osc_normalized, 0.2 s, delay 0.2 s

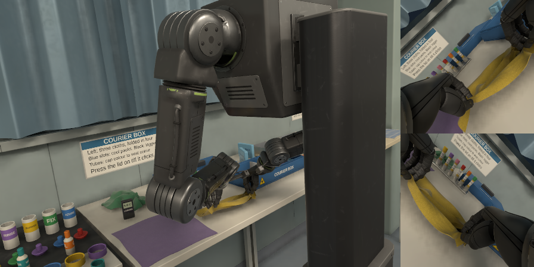R 335 -226 41, 10 0 -100, 99 -3 10, 0, tips 14 38 103, 18 49 105, 3 46 105, -11 43 102, -23 45 92. L 359 -58 42, 9 -3 -100, -97 24 -10, 0, tips 14 -38 102, 17 -49 105, 3 -46 104, -10 -44 102, -24 -46 92. Base. Camera -352 564 473, 76 -63 -19, -65 -75 -10

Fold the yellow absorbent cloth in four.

[0.025, -0.003, 0.040, -0.009, -0.030, 0.017, 1.00, 0.000, 0.000, 0.000, 0.000, 0.000, 0.000, 0.000, 0.000, 0.000, 0.000, 0.000, 0.000, 0.000, 0.000, 0.000, 0.013, 0.002, 0.035, -0.012, -0.032, 0.009, 0.99, 0.000, 0.000, 0.000, 0.000, 0.000, 0.000, 0.000, 0.000, 0.000, 0.000, 0.000, 0.000, 0.000, 0.000, 0.000, 0.000, 0.000, 0.000]
